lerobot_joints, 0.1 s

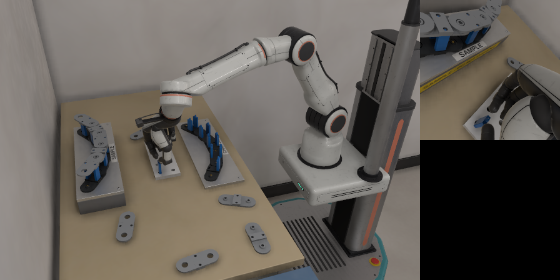R joints -14 25 78 -56 91 67, 688 63 58, -4 14 -99, 30 -94 -14, 11, tips 24 44 154, 25 90 157, 9 61 105, -14 57 94, -30 55 85. Torso joints 354. Base. Camera 809 1116 828, -22 -81 -55, -96 27 0
{"j1.pos": -14.2, "j2.pos": 25.5, "j3.pos": 78.4, "j4.pos": -56.4, "j5.pos": 90.7, "j6.pos": 67.0, "grip.pos": 8, "thumb_x.pos": 24.0, "thumb_y.pos": 43.8, "thumb_z.pos": 154.3, "index_x.pos": 24.8, "index_y.pos": 90.0, "index_z.pos": 156.8, "middle_x.pos": 9.0, "middle_y.pos": 61.3, "middle_z.pos": 105.1, "ring_x.pos": -13.7, "ring_y.pos": 56.8, "ring_z.pos": 93.9, "little_x.pos": -30.0, "little_y.pos": 55.2, "little_z.pos": 84.6, "t1.pos": 354.1, "forward.pos": 0.0, "left.pos": 0.0, "turn_left.pos": 0.0}

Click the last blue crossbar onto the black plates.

{"j1.pos": -14.3, "j2.pos": 25.7, "j3.pos": 79.5, "j4.pos": -56.0, "j5.pos": 89.0, "j6.pos": 68.4, "grip.pos": 8, "thumb_x.pos": 23.9, "thumb_y.pos": 43.9, "thumb_z.pos": 154.3, "index_x.pos": 24.4, "index_y.pos": 89.8, "index_z.pos": 157.0, "middle_x.pos": 8.7, "middle_y.pos": 62.0, "middle_z.pos": 104.7, "ring_x.pos": -13.8, "ring_y.pos": 57.1, "ring_z.pos": 93.2, "little_x.pos": -30.4, "little_y.pos": 55.1, "little_z.pos": 84.2, "t1.pos": 354.1, "forward.pos": 0.0, "left.pos": 0.0, "turn_left.pos": 0.0}
